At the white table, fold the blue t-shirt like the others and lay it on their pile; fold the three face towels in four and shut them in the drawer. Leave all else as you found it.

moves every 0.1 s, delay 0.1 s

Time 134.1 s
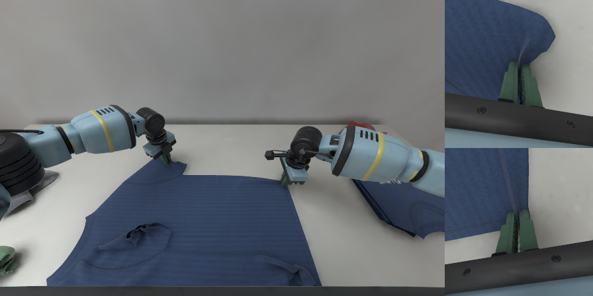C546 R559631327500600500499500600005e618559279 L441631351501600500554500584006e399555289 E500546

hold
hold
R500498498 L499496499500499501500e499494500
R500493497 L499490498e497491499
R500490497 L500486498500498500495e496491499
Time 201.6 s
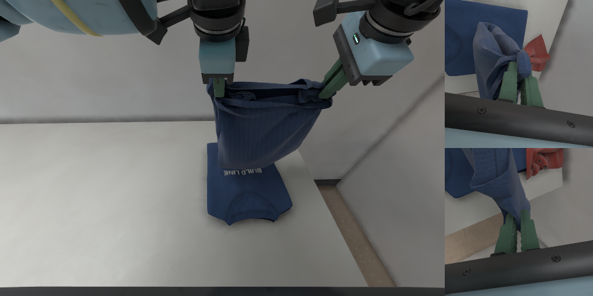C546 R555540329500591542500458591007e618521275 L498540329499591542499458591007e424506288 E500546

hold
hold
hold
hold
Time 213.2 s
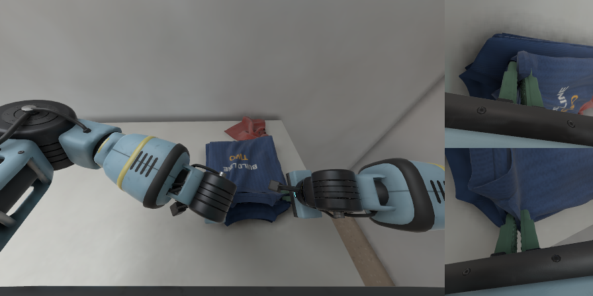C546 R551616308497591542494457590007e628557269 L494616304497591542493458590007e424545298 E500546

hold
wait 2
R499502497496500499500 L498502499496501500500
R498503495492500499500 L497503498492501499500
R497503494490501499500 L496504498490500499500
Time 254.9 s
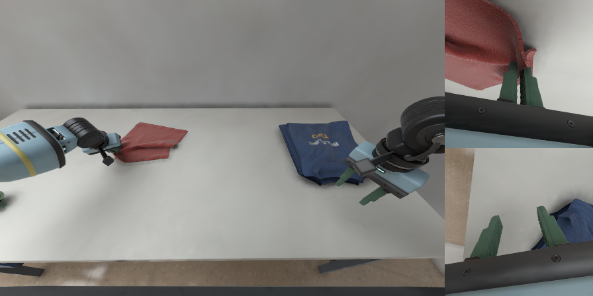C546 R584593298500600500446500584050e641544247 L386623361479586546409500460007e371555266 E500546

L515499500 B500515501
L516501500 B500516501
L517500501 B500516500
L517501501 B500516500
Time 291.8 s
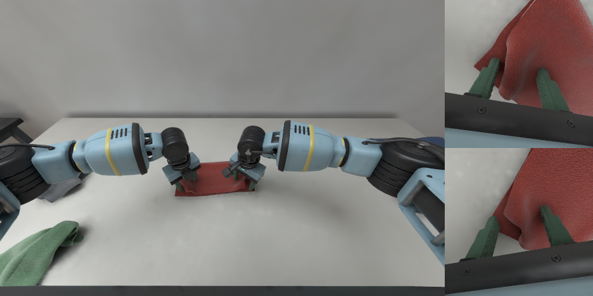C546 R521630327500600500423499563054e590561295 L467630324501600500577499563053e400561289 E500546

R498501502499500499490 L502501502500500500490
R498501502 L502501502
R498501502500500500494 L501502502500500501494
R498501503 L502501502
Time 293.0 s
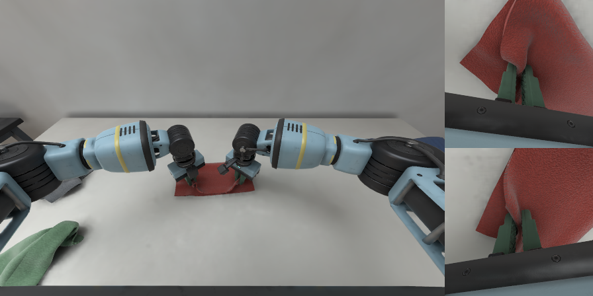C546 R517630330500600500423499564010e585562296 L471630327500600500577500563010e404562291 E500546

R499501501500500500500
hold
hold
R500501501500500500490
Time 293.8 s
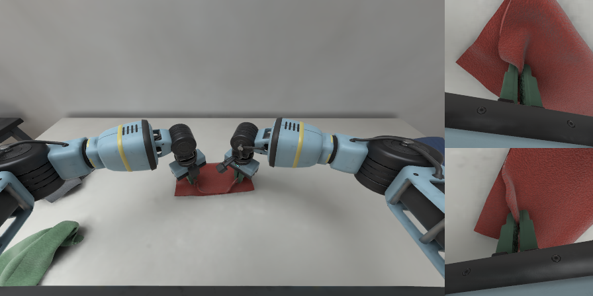C546 R516630330500600500423500564005e584562296 L471630327500600500577500564006e405562291 E500546

R500481505500504500500 L499481505500495500500
R500480504500504500500 L499480504500495500500
R500481504500504500500 L500480505500495500500
R500482505500504500500 L500482505500496501500
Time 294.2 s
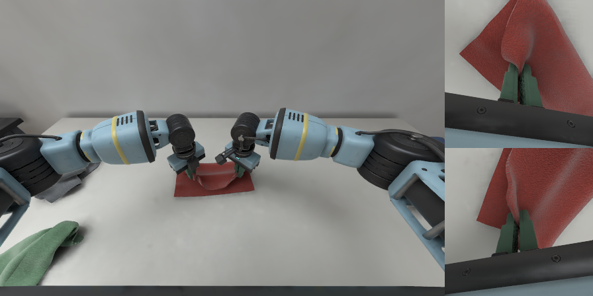C546 R516622332500600500426500568005e584558297 L471622329501600500573499569006e405559291 E500546

R500489503 L500489503500497501500
R500496501 L500496501
hold
hold
R500489503500506502500e504492500 L500489504500495497500
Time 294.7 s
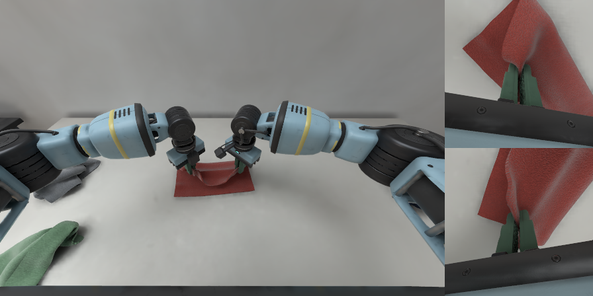C546 R516618333500600500428500570005e584556297 L471618330500600500570500571006e405556292 E500546

R501477505501511504500 L499477507500490495500e493489498
R501470506501512506500 L499471509501488494500e492486498
R501472506501512506500 L500472509501488494500
R501473506501512506500 L499473509501488494500
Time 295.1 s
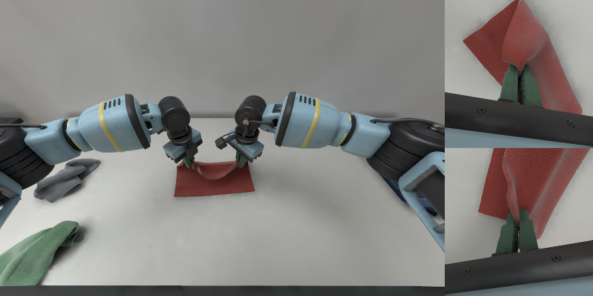C546 R517608335493600502439495579005e588551297 L471608333507600502560495580006e402552291 E500546

R500472507501512505500 L498471510501488494500
R500472507501512505500 L499472510501488494500
R501472506500512505500 L499472509500488495500
R501468506498513505500 L499468507498487495500
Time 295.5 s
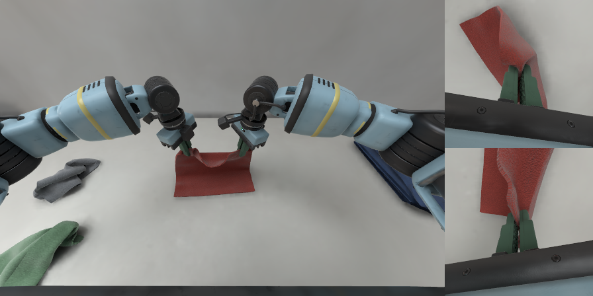C546 R516598338487599504452490587005e590547296 L471598337514599505546489588006e400549290 E500546

R501464505496514504500 L499463505497486496500e500483500
R501463504495514503500 L499463504495486497500e503481501
R500462504495514503500 L500462504495486497500e504482501
R500463504495514504500 L500463505495486496500e506483502
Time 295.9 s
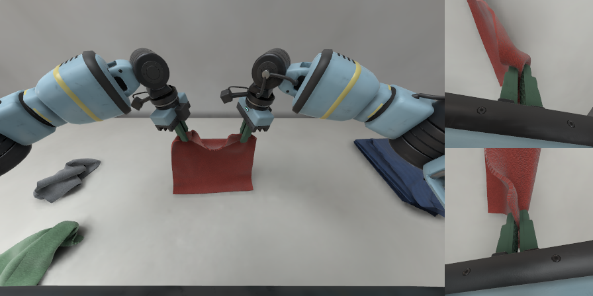C546 R517583340481598503471491595005e590541296 L471583340519598504527491596006e401543291 E500546

R501463505495515504500 L500462505495486496500
R501463505495514503500 L500463504495486497500
R500467503495513502500 L499467503495487497500
R500482499496508501500 L499483499495492498500
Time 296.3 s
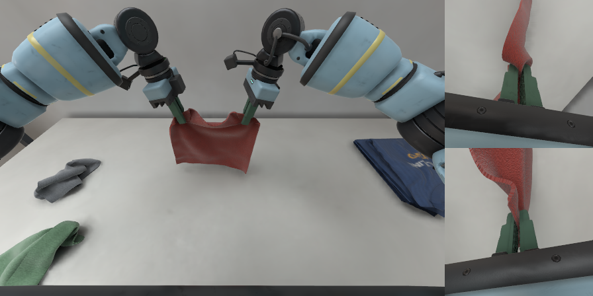C546 R517567342475597500491498600005e588535296 L471567342524597501507497600006e403536291 E500546

R501501494496503500500 L500501494496497500500
R501512492496501500500 L500512492497500501500
R501513491497500500500 L500512491497500501500
R501513490498500499500 L499513490497500500500
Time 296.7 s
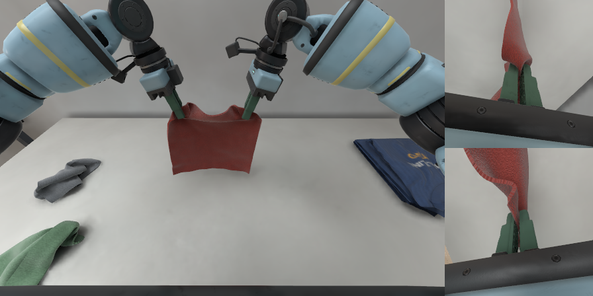C546 R516565340474597497499503600005e588534296 L471565340526597498500503600006e403535291 E500546

R501513489498500499500 L499513489498500501500
R500514488498500499500 L499514488498500501500
R500514488497500499500 L500514488498500501500e493504497
R501514489 L500514489497501501500
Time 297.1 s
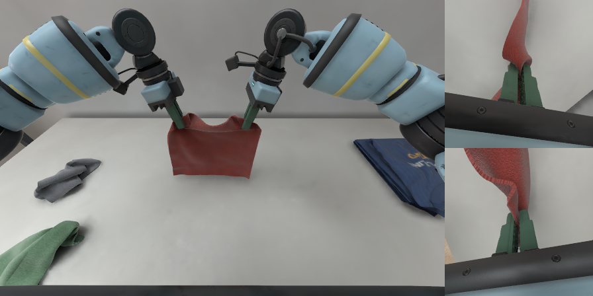C546 R516570336475597494499506600005e591537295 L471570335525597494500506600006e401539291 E500546

R501514488498500499500 L499513489
R501514487498501499500 L499513487498499500500
R501514485498501499500 L499514485498498501500
R501513484498502499500 L499513485498498501500
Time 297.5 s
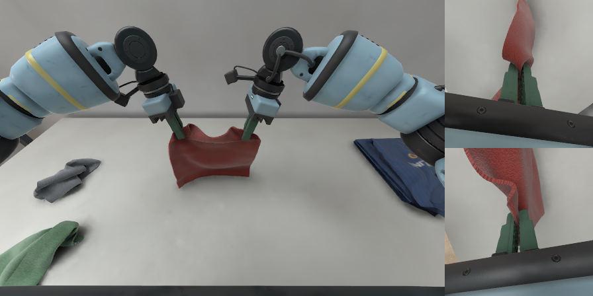C546 R516576330476597491499508600005e593540295 L471576330525597492500509600006e398541289 E500546

R501513484498502499500 L499513485499498501500
R501513485498502499500 L499513485499497501500
R501513485498503499500 L499513485
R500512485 L500513485498498501500
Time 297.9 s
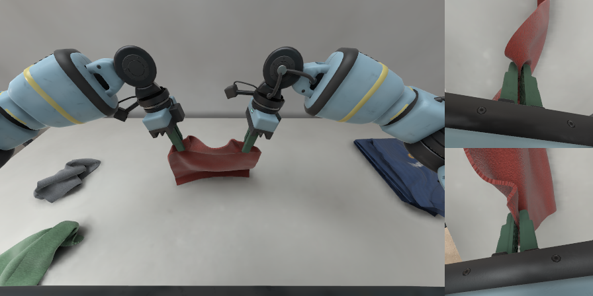C546 R517581324476597490501511599005e597543294 L471581324524597491496510599006e395544287 E500546

R501512485499502499500 L500514484498498501500
R501513485498503499500 L499513485499498501500e492503495
R501514485 L499513485499497500500e492503495
R501513484499502499500e506503497 L499513485498497501500
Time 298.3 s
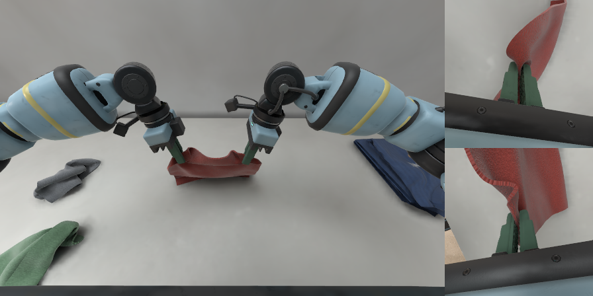C546 R517587317476597489505512599005e599546292 L471587317524597490494512599006e392546286 E500546

R501513483499502499500e506502497 L499514484
R501512483499502499500 L499512483499498501500
R501513483498502499500 L500513483
R500512484498502499500 L500512484499498501500
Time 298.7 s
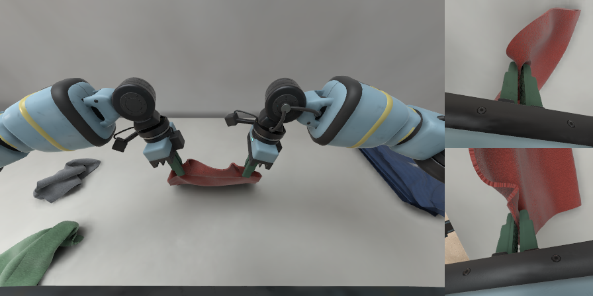C546 R517592310477597489508513599005e602547291 L471592310523597489490514599006e389548284 E500546

R501513484498502499500 L499513483499498501500
R501513483499502499500 L499514483499498501500
R501513483499503499500 L499513483499498500500
R501513483 L499513483498498501500
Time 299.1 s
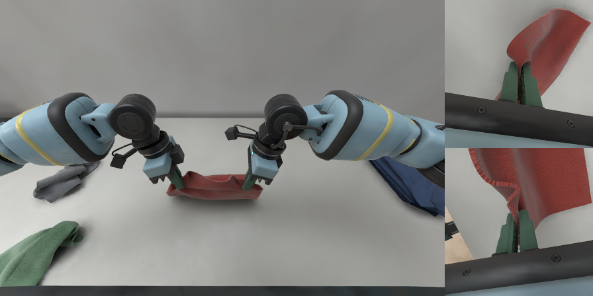C546 R517597303477597488510515598005e604550290 L471597303523597489488514598006e387551282 E500546

R500513483499502500500 L499513484498498501500
R500513483499502499500 L500513484499498501500
R501512484498502499500 L500512484
R501507490 L499508490
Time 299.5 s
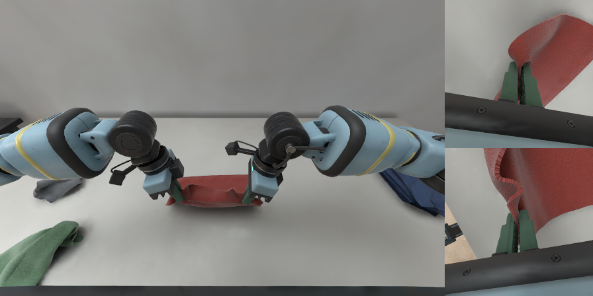C546 R517603296477597488514516598005e605553289 L471603296523597487485516597006e385554280 E500546

L499503496499499500500
hold
hold
hold
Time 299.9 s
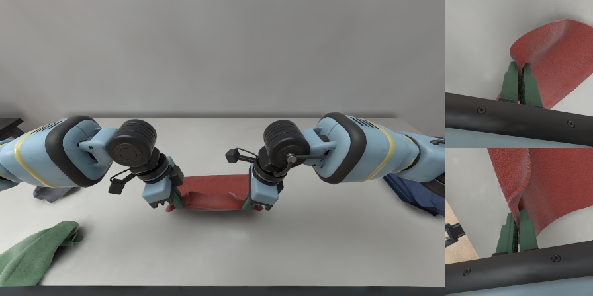C546 R517605293477596487514517598005e605554289 L471605293523596487484517597006e385555279 E500546

R500503506497503499500 L499503506497497501500
R499505513494505499500 L498505512494495501500
R499506516492506499500 L498506514493494501500e505500504
R499506516493507499500 L498506514493494501500
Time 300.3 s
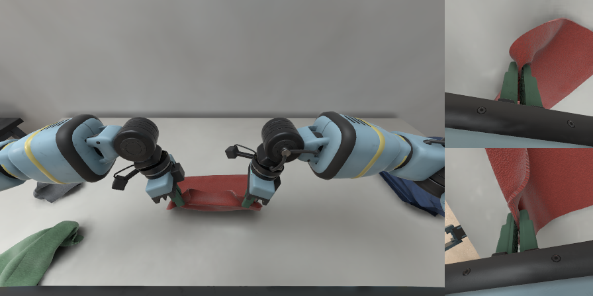C546 R517606297477596483519522596005e604555289 L471606296523596483479522595006e385556280 E500546

R499506514493506499500 L498506514493494501500
R498505515493506499500 L498506513493494501500
R498505515493506499500 L498506513493493501500
R498506515493506499500 L498506514493493501500
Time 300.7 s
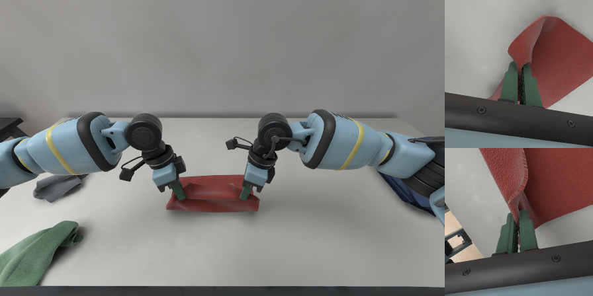C546 R516608303477594475528531591005e602557290 L470608302524594475471531590006e387557281 E500546

R499508514493507499500 L498507513494494501500
R499508514494507500500e494503502 L498508512495494501500
R499509514495506500500e494502502 L499510511494494500500
R499509514495506500500 L499510511494493500500
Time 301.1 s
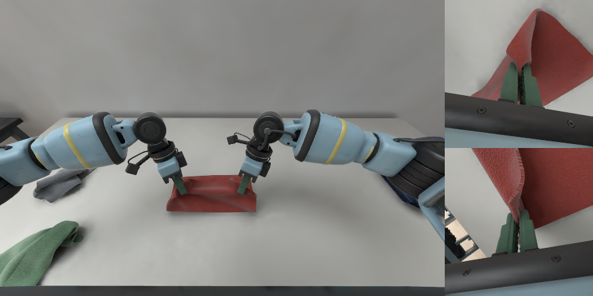C546 R515612310474591468537540584005e598560292 L469612308527591468462540583006e391560283 E500546

R499510513494507500500 L498510511495493500500
R498509513494507500500 L498509511495493500500
R498509513495506500500 L499509511495494500500
R499509514495506500500 L499509511495494500500
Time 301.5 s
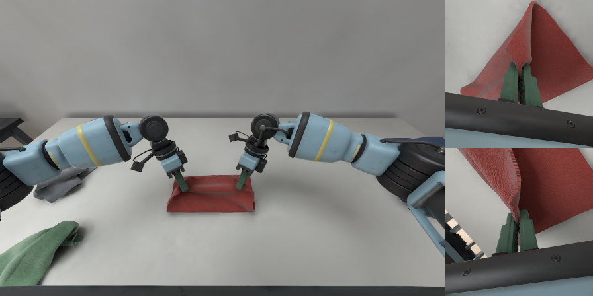C546 R515616315471589464544546577005e595562292 L469616312530589464455546576006e392562284 E500546

R499509514495507501500 L499509511495493499500
R499509513495507501500 L499509511495493499500
R499510511496506500500 L499510510496495500500
R499511509496504500500 L500511508496496500500
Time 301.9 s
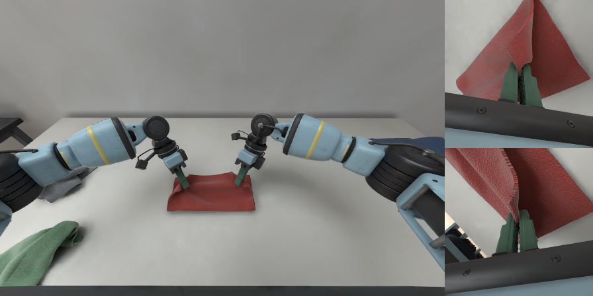C546 R514621321467585460551552569005e591565293 L468621317534585461448552568006e395565285 E500546

R500511508497504501500 L500511507497496499500
R500511508497504501500 L500511508497496499500
R500511508497504501500 L500511508497496499500
R500511507497503501500 L500511507497497499500
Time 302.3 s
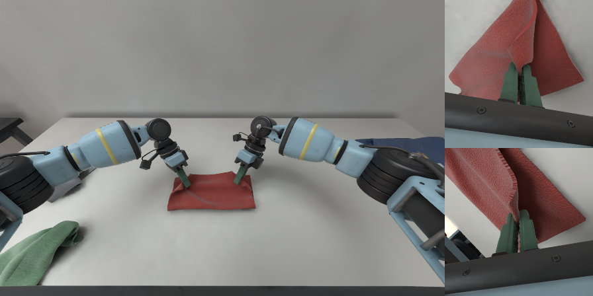C546 R514625324464583458553555564005e589568293 L468625320537583459446555563006e397567286 E500546

R500507504498502501500 L499507505498498499500
L500502502
hold
hold
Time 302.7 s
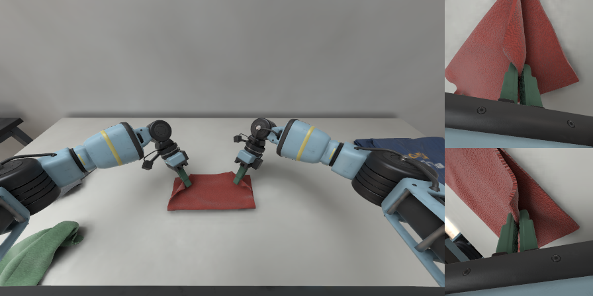C546 R514627325462582457554557562005e587569293 L468627322539582458445557561006e399569286 E500546

hold
hold
R500499500500501500510 L500499500500499500510
R500498501500501501517 L500498500501499499517
R500498501501500501500 L500498500e497496500
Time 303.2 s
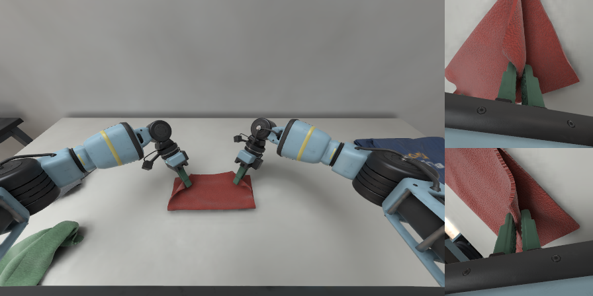C546 R514627325462582458554557561016e587569293 L468627322539582458444557560016e399569286 E500546

R500499500502500500500 L500498500501500500500
R502500502505500496500 L498499502505500504500
R504502504508500492500 L496502504509500508500
R504502504510500490500 L495502505510500510500
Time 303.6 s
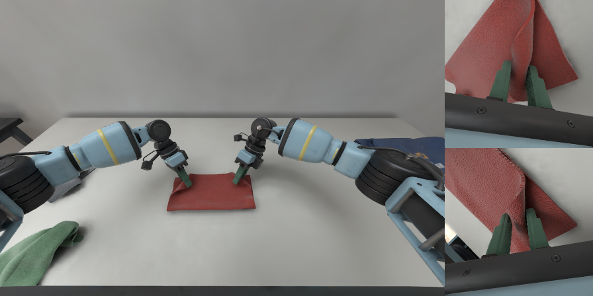C546 R515627326465585462556552565022e588568293 L468627322536585463443552563023e398567286 E500546

R505502504511501490500 L495502505511500510500
R505502505511500490500 L495502505511500510500
R505503505511500490500 L495502505511500511500
R506502507511500490500 L494502507510500511500
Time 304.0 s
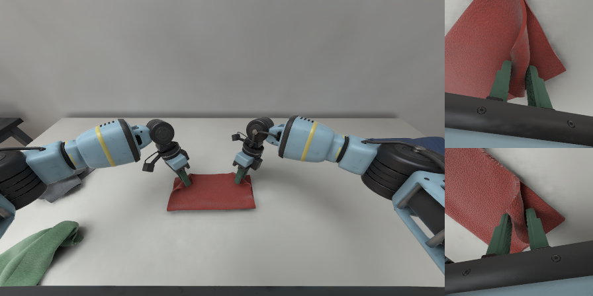C546 R517628328480596479563530572022e589563294 L465628324521596479436529571023e397563286 E500546

R508503508511500489500 L492502509511500510500
R509503509511500489500 L491503509511500510500
R509503509510500490500 L491503509510500510500
R509501510507500494500 L491501509507500507500
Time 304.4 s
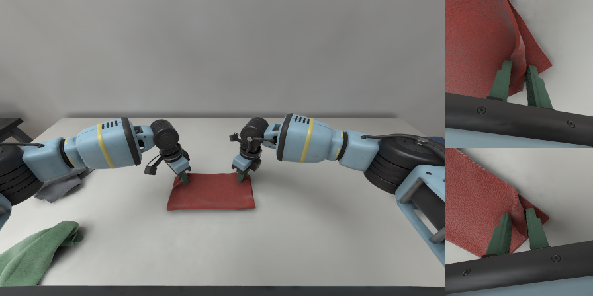C546 R520629332493599493566510575022e588560295 L462629328508599493433510573023e397560287 E500546

R509501510503500497500 L490501510503500504500
R510500510502500498500 L489501510502500502500
R510500510502500498500 L490501510502500502500e499495500
R510500510502500498500 L490500510502500502500
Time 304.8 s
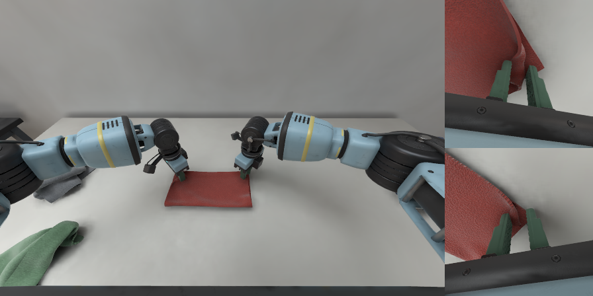C546 R524629336498600498566503575022e588558296 L458629332502600498433503574023e397559287 E500546

R510499510501500498504 L491499510501500501504
R509491507501499499500 L490492506501499501500
R509481504501498500504 L490481504501497501507
R509476502500498500500 L491475502500496500500
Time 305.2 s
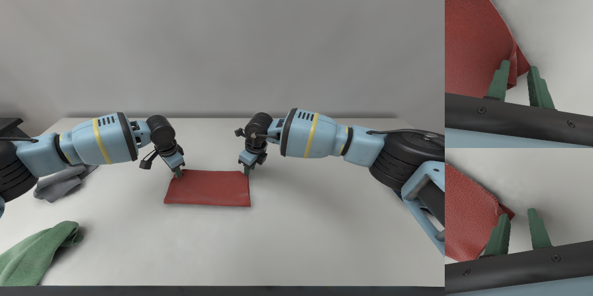C546 R528626339500600500565500576030e589557295 L454626335500600500432500573031e396557287 E500546

R510476500500497500505 L491476500500496500505
R512482495500494500500 L490482495500492500500
R514486489500490500505 L488486490500488500505
R516488486500488500500e520489492 L487488487499486500500
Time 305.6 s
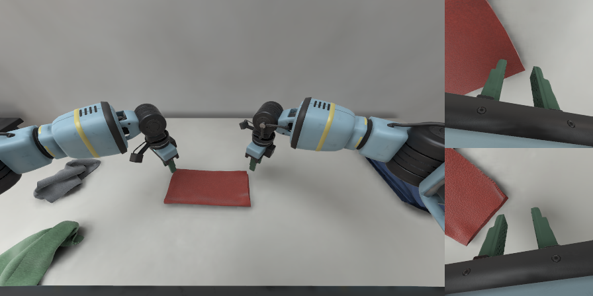C546 R534617338500600500558500581040e596551293 L449617333500600501423500564041e390553284 E500546

R517488485500488500505 L487488487499485500505
R517489486500489500500 L487488487500485500500
R516490485499489499505 L487489487500486500505e485492489
R516488485499488499500 L487489487500485500500
